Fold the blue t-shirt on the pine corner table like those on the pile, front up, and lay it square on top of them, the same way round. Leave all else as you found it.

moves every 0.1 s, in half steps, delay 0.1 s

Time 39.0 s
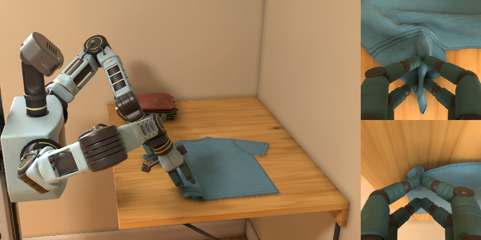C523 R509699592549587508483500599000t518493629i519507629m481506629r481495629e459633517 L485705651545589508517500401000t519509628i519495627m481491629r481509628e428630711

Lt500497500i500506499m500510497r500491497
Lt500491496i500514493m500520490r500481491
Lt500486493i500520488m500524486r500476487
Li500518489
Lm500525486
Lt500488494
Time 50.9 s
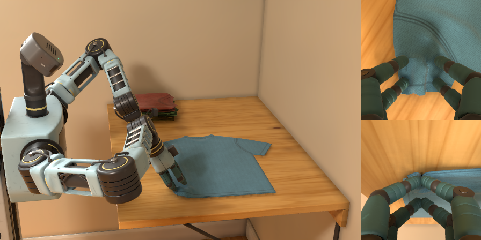C523 R503703597549587508483500599000t518493629i519507629m481506629r481495629e468653516 L478705662534589530565500424027t519523629i519480629m481479629r481521629e429633712

L502500499t500511504i500484505m500484505r500516505
L502498499t500512504i500482507m500482506r500518506
R498498501 L502500499t500504501i500491503m500489503
L502502499i500498501m500496501r500504501
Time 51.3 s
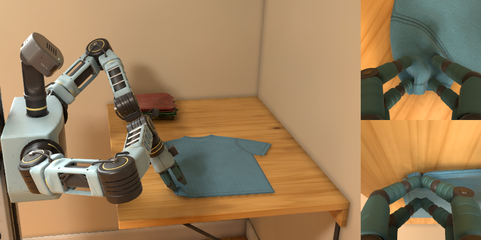C523 R503703597549587508483500599000t518493629i519507629m481506629r481495629e468653517 L479705662535589530565500424028t519524631i519479630m481479630r481521630e430633712

Re503508501 L502502499t500493499i500510498m500510498r500490498
R499500503 L503504501t500485495i500522492m500523492r500477492
L503504501t500477490i500534483m500535483r500465483
L502502499t500477489i500533480m500535480r500466480
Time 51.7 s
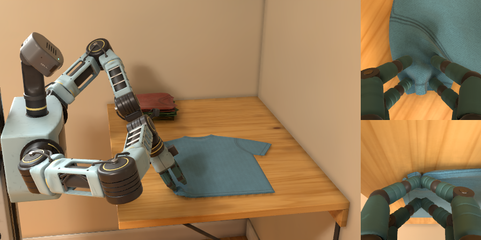C523 R503703597549587508483500599000t518493629i519507629m481506629r481495629e469654517 L480706662534589530565500424009t519514628i519489627m481489627r481511627e430633711

L502498499t500489496i500516492m500520490r500480490
L502498499t500510506i500486508m500490505r500510505
L502500499t500505504i500494505m500499502r500500502
L502500499t500505504i500489506m500492504r500508504
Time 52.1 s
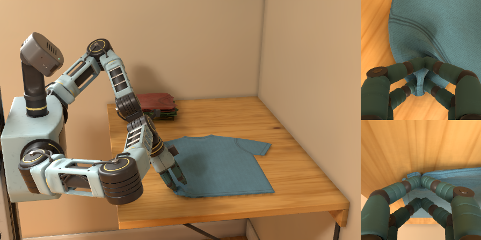C523 R503703598549587508483500599000t518493629i519507629m481506629r481495629e469654517 L480706661534589530565500424000t519509627i519497625m481491627r481509627e430633711

R498500501 L502500499t500496499i500504499m500506499r500495499
R499500503 L502502499t500498501i500497502m500499502r500502502
L502502499t500493497i500510496m500510496r500490496
L502502499t500486493i500521489m500521489r500478489
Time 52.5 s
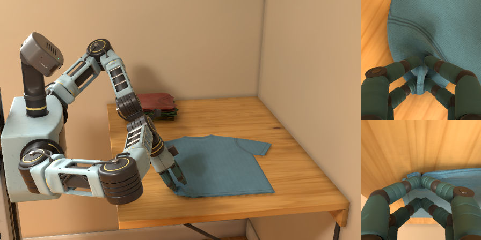C523 R503703598549587508483500599000t518493629i519507629m481506629r481495629e469654517 L481705661534589530565500424003t519511630i519492629m481490629r481510629e431633711

L503502498t500478487i500532478m500533478r500467478
Lt500480488i500529478m500533476r500467476
R498498501 L503502501t500480488i500529478m500534475r500467475
L503502501t500478486i500531475m500536472r500464472
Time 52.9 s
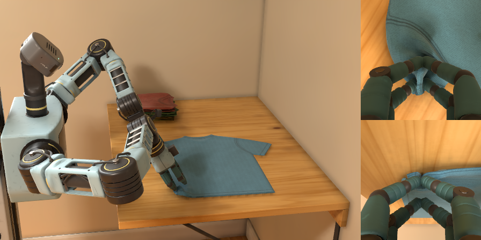C523 R503703598549587508483500599000t518493629i519507629m481506629r481495629e469654517 L481705661534589530565500424000t519507628i519498627m481492629r481508629e431633710

Lt500502503i500496504m500495502r500505502
Li500496504
Li500497504r500505502
Lt500497501i500501502m500496502r500504502
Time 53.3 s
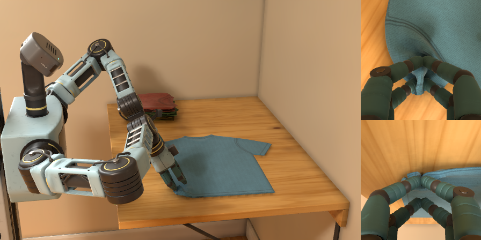C523 R503703598549587508483500599000t518493629i519507629m481506629r481495629e469654517 L482705661534589529565500424000t519509630i519495630m481490629r481509629e431633710

Li500503501
Lt500495500i500505500
Lt500494500i500506500
R500498500 L501502502t500494499i500505499
R503492501 L503488501500502500500t500493499e496492498
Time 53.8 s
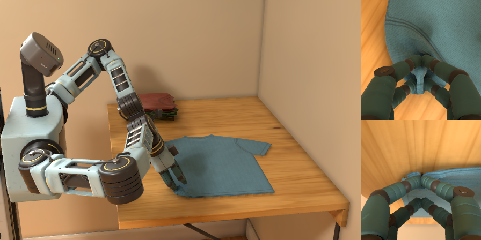C523 R503703598549587508483500599000t518493629i519507629m481506629r481495629e469654517 L482705661534589529565500424000t519507633i519494633m481489630r481510630e431633710

R506484501499500503500 L506474501500504500500t500485492i500523487m500516493r500484493e490488499
R509480503501500504500 L510460501500506500500t500475484i500538472m500533480r500468480
R511480502499500506500 L512456500500508500500t500468476i500546457m500541468r500460468
R517482503500500507500 L519454500500510500500m500539469
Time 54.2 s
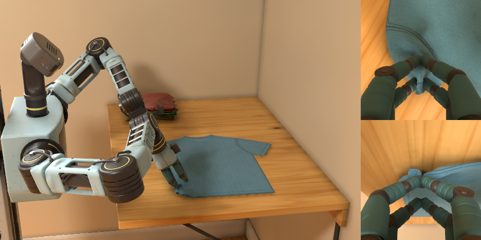C523 R504701598548588508483500599000t518493629i519507629m481506629r481495629e469654518 L483701661535589528563500423000t519504631i519495633m481492629r481508629e430632710

R518484502498500508500 L524454501500512500500t500470478
R519486504498500511500 L533458502500514500500t500471478
R522488505498500511500 L535460503498514501500
R522490505499500513500 L540466503498514501500
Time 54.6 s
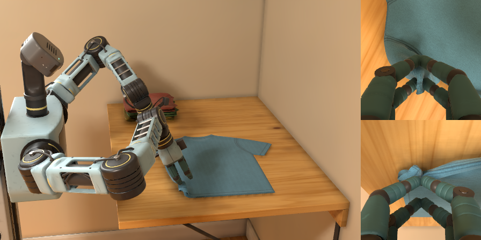C523 R508698599542590507483500599000t518493629i519507629m481506629r481495629e470653519 L488693661536590526557500418000t519503631i519495633m481492629r481508629e429631711

R522494505499500513500 L541472504498514501500
R521496503499500513500 L541478504499516503500
R521498503498500511500 L541482504498516504500
R521498503498500511500 L543484503498514504500
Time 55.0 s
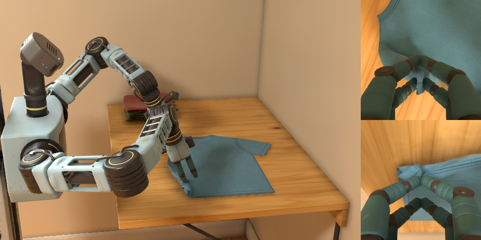C523 R512697600534594506483500599000t518493629i519507629m481506629r481495629e472653523 L496688661536591521549501413000t519503631i519495633m481492629r481508629e430632710

R521498503498500511500 L543488503497514502500
R518498502498500511500 L541492504497512502500
R516498502498500511500 L537494505498512501500
R510498501 L524496504498508501500
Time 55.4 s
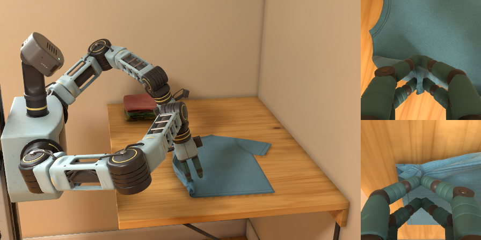C523 R516697600527596505483500599000t518493629i519507629m481506629r481495629e473653527 L504687662536592517542500409000t519503631i519495633m481492629r481508629e432633709

hold
hold
hold
L497498499
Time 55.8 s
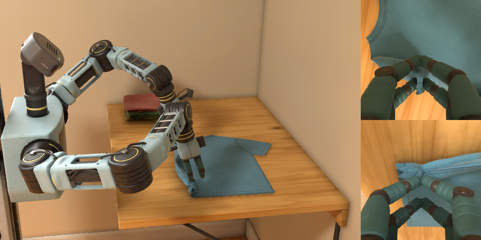C523 R516697600526597504483500599000t518493629i519507629m481506629r481495629e473653527 L506687662536592515540500409000t519503631i519495633m481492629r481508629e433634709

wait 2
R504500499499500503500 L508500502501504502500
R510500501500500507500 L521500503499508503500e509502492
R518502502498500511500 L531502504499512506500e514504488
R521502503498500511500 L537504505497514507500
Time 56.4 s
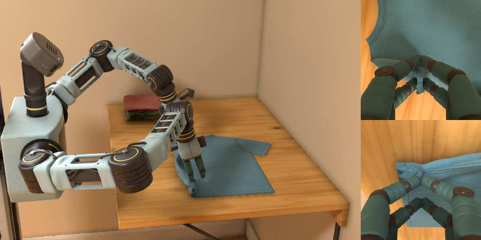C523 R518697600523597504483500599000t518493629i519507629m481506629r481495629e474653529 L508687662535593514538500407000t519503631i519495633m481492629r481508629e434634708

R523502502496500512500 L539508505497516507500
R524504504497500514500 L542510506497516507500
R525504502497500514500 L543510508497516507500
R525506502498500516500 L545514506497516507500
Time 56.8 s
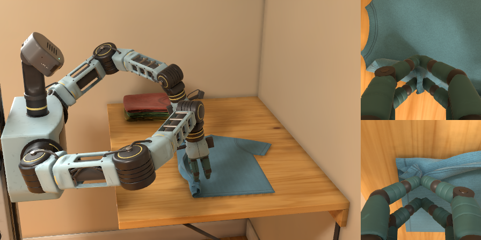C523 R521698601516599502483500599000t518493629i519507629m481506629r481495629e475653533 L514688663532594510530500405000t519503631i519495633m481492629r481508629e437636706

R527508501498500516500 L543520508498516508500
R524510501498500516500 L543524508498516508500
R523512502497500514500 L542528509498512508500
R521514503497500514500 L539532508498510508500
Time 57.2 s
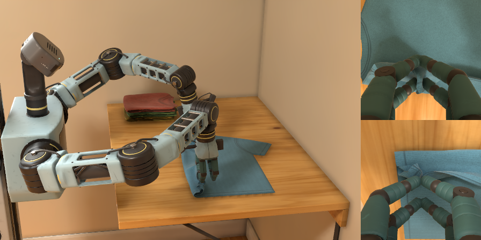C523 R526699601506600501483500599000t518493629i519507629m481506629r481495629e477654539 L522691664527596506521500402000t519503631i519495633m481492629r481508629e442640702

R518514502497500514500 L532536508498506508500
R517516501498500511500 L526538507498502508500
R512516500498500511500 L522540505500500507500
R509516499498502508500 L517536503499500506500
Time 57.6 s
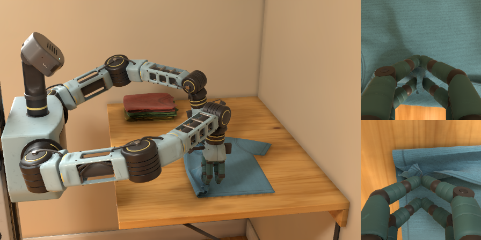C523 R530703601496600499483500599000t518493629i519507629m481506629r481495629e479657548 L529698666521598503517500401000t519503631i519495633m481492629r481508629e448646697

L509526503
L503512501
hold
hold
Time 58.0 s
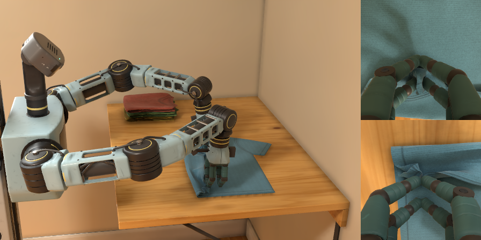C523 R531704601493600499484500599000t518493629i519507629m481506629r481495629e479657550 L531703666519598503517500401000t519503631i519495633m481492629r481508629e450648695

hold
R499500498 L498498501t500471479i500545459m500538470r500462470
Lt500479486i500537471m500531480r500470480
R499500496t500507497i500488494m500488494r500512494 L498498504t500496496i500514490m500512495r500488495
R499500496t500498500i500499499m500500499r500499499 L497500507t500507500i500496497m500498501r500503501
R500500493t500493502i500507502m500508502r500491502 L498500508t500513500i500488498m500491501r500510501
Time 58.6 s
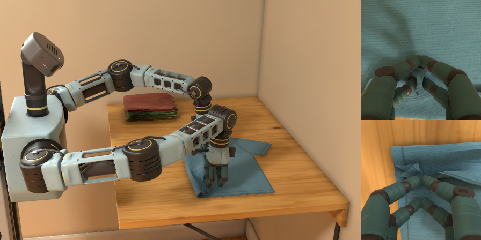C523 R531704601493600499484500599000t518493629i519507629m481506629r481495629e479657549 L531703667519598503517500401000t519505631i519495633m481491630r481508630e450648695

R500500493t501490502i500510502m500510502r500489502 L498500508t500508501i500492500m500493502r500507502
R499500491t501490501i500511502m500510501r500489501 L497500507t500511501i500487501m500487501r500513501
R500500493m500508501 L497500507t500506500i500493500m500494500r500506500
R500498493t500495500i500507500m500507500r500494500 L495498508t500509500i500490500m500492500r500508500
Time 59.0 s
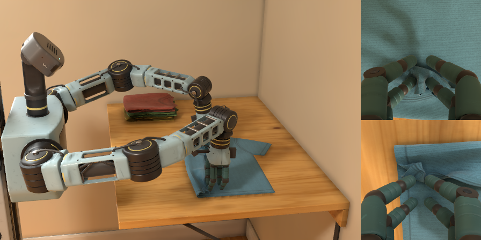C523 R532705600493600499484500599017t519483631i519516631m481515631r481484631e479657549 L531703668519598503517500401017t519517631i519484631m481482632r481518631e449648696

R500498493t500495500i500508500m500507500r500494500 L495498508t500505500i500495500m500497500r500504500
R498498494i500508500m500506500r500494500 L497498507t500507500i500492500m500493500r500507500
R498498494t500495500m500506500r500494500 L497498507t500505500
R498498494t500496500r500495500 L498498508t500507500i500492500m500492500r500507500
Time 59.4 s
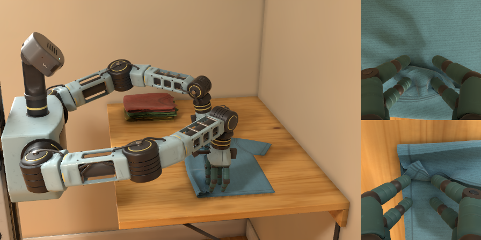C523 R532704599493600499484500599029t519478631i519523631m481522631r481479631e479657548 L531703669519598503517500401030t519524631i519477631m481477631r481523631e449648697

R500498493t500495500i500503500m500505500r500495500 L498498508i500495500
L497498507501500497500t500505500i500494500m500494500r500506500
R499498496501498497500t500497500i500503500m500503500r500497500 L497498507t500504500i500495500m500495500r500505500
Ri500502500m500502500
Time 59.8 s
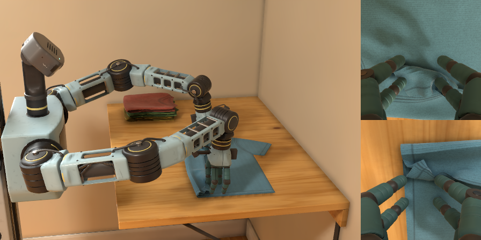C523 R532704598493600499484500599038t519473631i519527631m481527631r481473631e479657548 L531703671519598503517500401044t519530631i519470631m481470631r481530631e449648698

R501496497501500497500 L498496504
R501492497501500497500 L499492503501500497500
R502488499501500494500 L499488503501500494500
R503478501502500489500 L501478502502500492500
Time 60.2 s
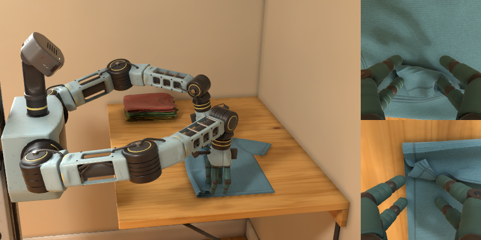C523 R533704597495600499483500599041t519471631i519529631m481528631r481472631e479657547 L531702671520598503517500401050t519533631i519467631m481467631r481533631e448648699

R506468501502500484500 L501470502502500492500
R507460500502500482500 L503460501502500489500
R508456502502500482500 L503454501501500487500
R508454502504500481500 L503452501503500486500
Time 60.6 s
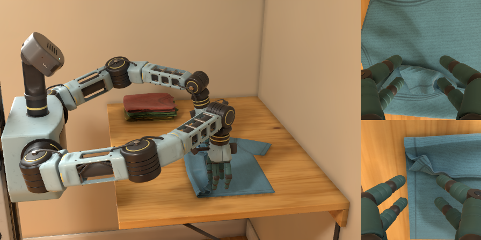C523 R534699598503600500483500599041t519471631i519529631m481529631r481472631e478655544 L532698672525597504517500401050t519533631i519467631m481467631r481533631e447646700

R508454502504500481500 L502452503503500486500
R507456500504500481500 L502456503502500489500
R506460501503500483500 L503460501501500490500
R506470501501500487500 L502470499502500492500
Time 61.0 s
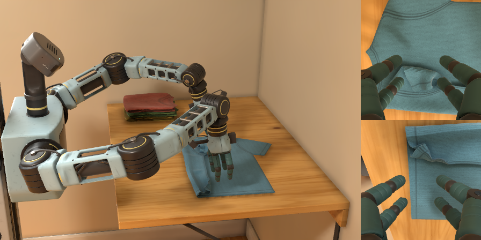C523 R536692598514599502483500599041t519471631i519529631m481529631r481472631e477651541 L533690672533594506517500401050t519533631i519467631m481467631r481533631e445643701

R503478501502500492500 L500480500
L498488501
L498494501501500497500
hold
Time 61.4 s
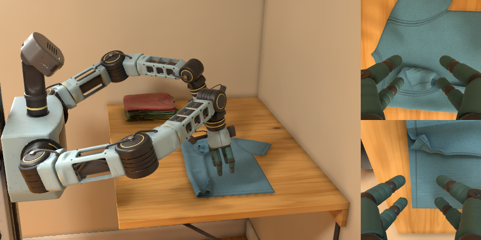C523 R537687598520598503483500599041t519471631i519529631m481529631r481472631e476650540 L533686672536593506517500401050t519533631i519467631m481466631r481533631e444641701

hold
hold
R489502498499500496500t500501500i500498500m500498500r500501500 L491502497t500499500i500502500m500502500r500498500e496494501
R481506496502500492500t500504500i500496500m500496500r500503500 L481508496501500497500i500501500m500501500r500499500
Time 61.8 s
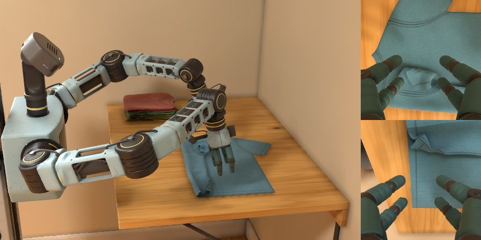C523 R537687598520598503483500599041t519471631i519529631m481529631r481472631e476650540 L533686672537593506517500401050t519533631i519467631m481467631r481533631e443641702

R464512492502500484500t500508498i500487497m500487497r500512497 L467516493501500494500t500491499i500513498m500513498r500487498
R451516491503500479500t500504500i500496500m500495500r500504500 L456522491500500493500t500495500i500505500m500505500r500495500
R441522491505500475500i500497500m500497500r500502500 L449528488502500492500t500496500i500504500m500504500r500496500
R439526490505500475500t500509498i500487496m500487496r500513496 L448532486502500492500t500492498i500512497m500512497r500488497
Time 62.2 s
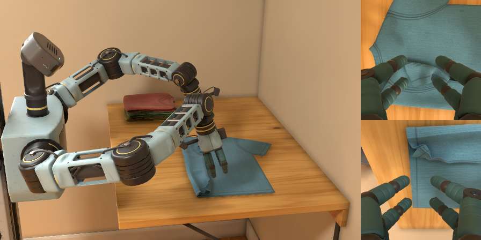C523 R531690597530595504483501599028t519477630i519521630m481521630r481478630e475650533 L528689671540591507517500401037t519527631i519474631m481474631r481526631e440640706

R444528491506500480500t500503501i500498501m500498501r500503501 L451534487500500493500t500497500i500502500m500502500r500498500
R454528492503500483500t500507498i500489497m500488497r500511497 L459534489499500496500t500491498i500514496m500514496r500486496
R468528495502500489500t500500501i500503502m500503502r500498502 L471534493499500496500t500500501i500498501m500498501r500502501
R478528495502500492500t500506499i500491498m500491498r500508498 L481534496t500494499i500510498m500510498r500491498
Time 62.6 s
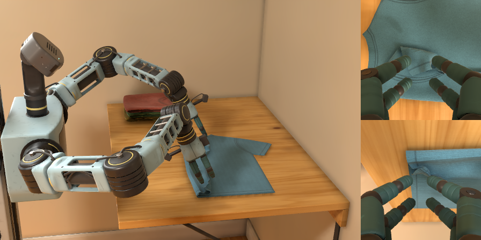C523 R523694596543590507483500599016t519483630i519514629m481514629r481485629e471652522 L520694669545589508517500401023t519521630i519481629m481481629r481518629e435640711

R484528498t500500502i500503502m500504502r500497502 L486534497t500502501i500496502m500497502r500504502
R487528499501500497500t500504499i500492498m500492498r500508498 L488532496502500499500t500496499i500506499m500506499r500494499
R492524498501500497500t500499501i500504502m500505502r500496502 L491526497t500502501i500495502m500495502r500505502
R494520499 L494520499
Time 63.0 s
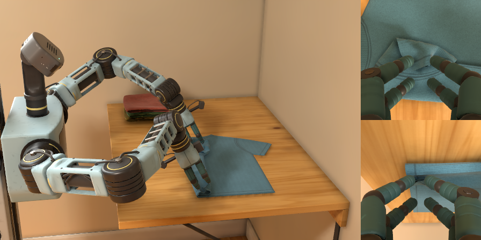C523 R520699596545589508484500599010t519485630i519511629m481511630r481488629e470655519 L518700668546589508517500401019t519519630i519484630m481484630r481516629e434642713

R502514499t500498501r500495502 L500512500499500498500
R507508500 L508506502
R516504502 L519502504
R523502502 L528500506500500500500
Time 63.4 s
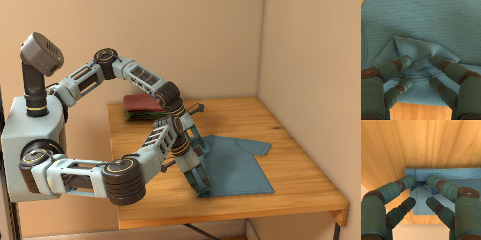C523 R521702595546588508484500599015t519484631i519515631m481516631r481484631e470656519 L519703669546588508517500401025t519521631i519479631m481480631r481521631e435643713

R528500503 L535500506
R531500504e507498514 L538500506
R529500505e507498514 L538498506
R528500503e507500514 L539496508
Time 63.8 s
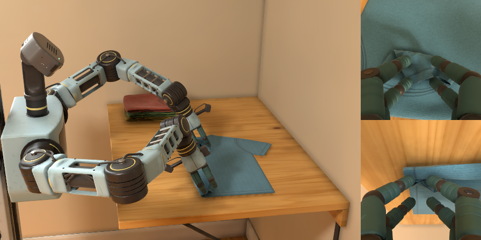C523 R527702596546589508483500599015t519484631i519516631m481516631r481484631e472656521 L526703670546589508517500401025t519521631i519479631m481479631r481521631e439644710

R528500503e507500514 L542496509
R528502503 L545498511
R529502505 L548496512
R529500505 L551496512
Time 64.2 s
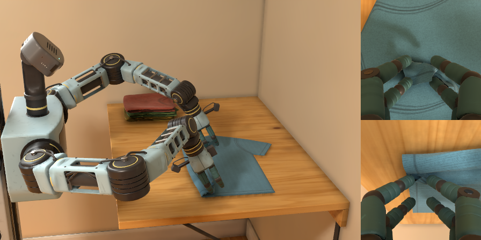C523 R532703597546589508483500599015t519484631i519516631m481516631r481484631e473656524 L534703672546589508517500401025t519521631i519479631m481479631r481521631e443646706

R531500504 L550496510
R531498504t500499500i500501500m500501500r500499500 L550496510m500499500
R534496504 L552494509501502497500
R535492506t500498500i500503500m500502500r500498500 L552490509501504497500t500502500i500498500m500498500r500502500
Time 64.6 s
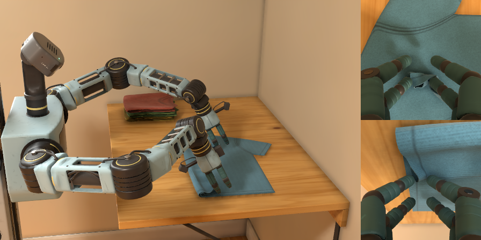C523 R538703598546589508483500599017t519483631i519516631m481517631r481483631e474657527 L543702673546589508517500401025t519521631i519479631m481479631r481521631e448649700

R535488506500500500500m500502500r500498500 L549488509501508494500
R530486506499500503500t500497500i500504500m500503500r500497500 L540486507501510494500t500503500i500497500m500497500r500503500
R525482505m500503500r500497500 L529482505501512494500
R519478507499500503500t500496500i500504500m500504500r500495500 L519478500501516494500t500504500i500496500m500496500r500504500
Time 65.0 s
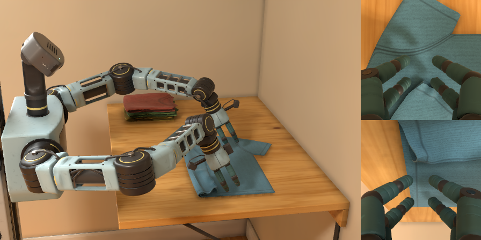C523 R543701598544589508483500599022t519481631i519519631m481519631r481481631e475656530 L550700675547588506512500401030t519523631i519477631m481477631r481523631e451651696

R518474505499500503500 L511474495501520494500
R515472505t500495500i500505500m500505500r500495500 L507470493501522494500t500505500i500494500m500495500r500505500
R514472503499500503500 L505470492499524496500r500504500
R512470504499500503500t500495500i500505500m500505500r500496500 L505468492499524496500t500505500i500495500m500495500r500505500
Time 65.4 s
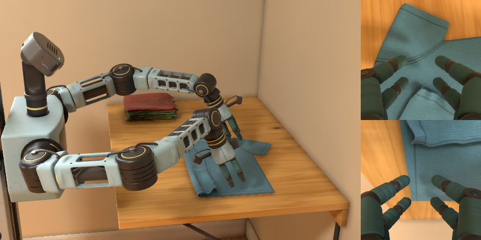C523 R547697599542590507483500599030t519477631i519523631m481523631r481476631e476655534 L553696674550587500500500400039t519528631i519473631m481473631r481527631e451651694

R508472505499500503500 L502470492499524496500
R505474504499500503500i500503500m500503500r500497500 L502472492499522496500t500503500i500497500m500496500r500504500
R504480502 L500480493499518496500r500502500
R504486502 L500486493498512497500
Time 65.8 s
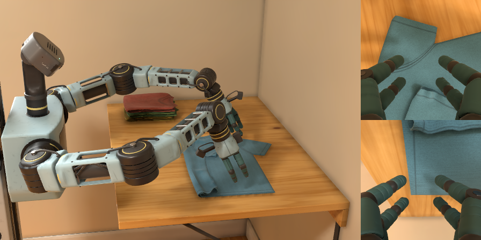C523 R549693600541591507483500599038t519473631i519527631m481527631r481473631e477653538 L554691672552585493486500401047t519532631i519469631m481469631r481531631e451651695

R501492502 L498492497499506498500
R498496501500500500500
hold
R497498499 L497498499
hold
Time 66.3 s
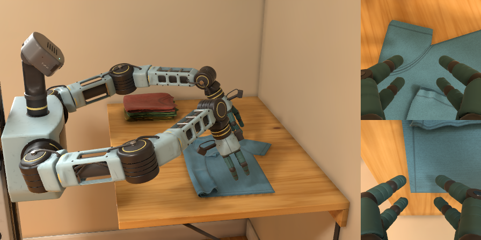C523 R549691600540591507483500599039t519473631i519528631m481528631r481472631e477653539 L554690672552585491482500402048t519532631i519468631m481468631r481532631e451651695

B501500500
B507500500
B518500500
B530500500
B539499500
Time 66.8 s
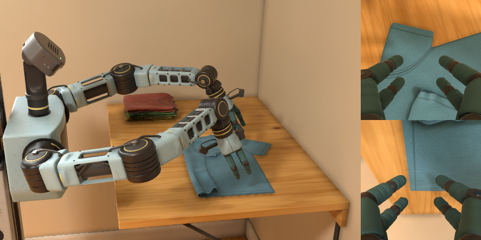C523 R551691601541591507483500599039t519473631i519528631m481528631r481472631e480653540 L557689672552585491483500402048t519532631i519468631m481468631r481532631e454651695

B544499500
B544499500
R494496499500500500500 B540500500
B532500500
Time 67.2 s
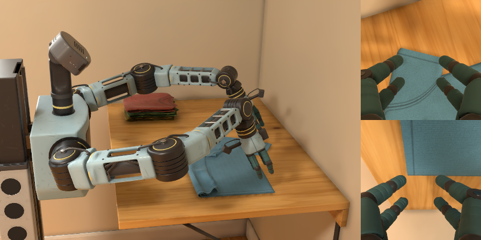C523 R572692604540591507483500599039t519473631i519528631m481528631r481472631e502653543 L578690675552585491482500402048t519532631i519468631m481468631r481532631e476651699

R494496499 B521500500
hold
hold
hold
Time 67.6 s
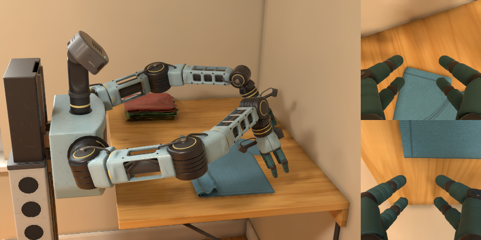C523 R580692605540592507483500599039t519473631i519528631m481528631r481472631e507653544 L585690677552585491482500402048t519532631i519468631m481468631r481532631e481651700

hold
hold
hold
hold
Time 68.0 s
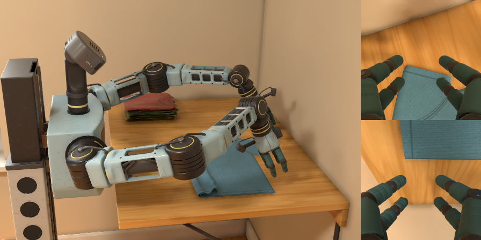C523 R579692605540591507483500599039t519473631i519528631m481528631r481472631e507653544 L584690677552585491483500402048t519532631i519468631m481468631r481532631e481651700

hold
hold
hold
R498504501 L499506498500504500500
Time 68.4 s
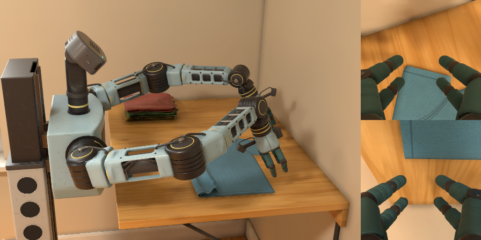C523 R579691605540591507483500599039t519473631i519528631m481528631r481472631e507653544 L584690677552585491483500402048t519532631i519468631m481468631r481532631e481651700

R498512501 L499512498501508502500t500501500i500499500r500501500
R497522502499500503500 L499524496501516502500
R498530501 L501534494501520502500m500499500
R498538504499500503500 L503542493499524503500i500499500r500501500
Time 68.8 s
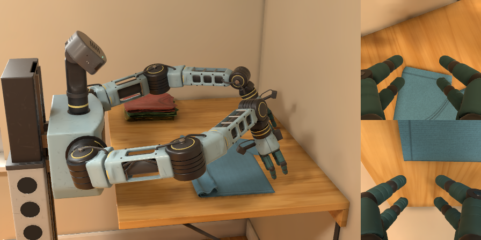C523 R579694606539592507483500599039t519473631i519528631m481528631r481472631e507654544 L584693676551585488477500403049t519533631i519468631m481467631r481532631e482652699

R499540503499500503500i500499500r500501500 L503544493501526504500
R497538502499500503500 L501542494502522503500
R498534501499500503500 L499538496501516502500
R497530499 L498530497
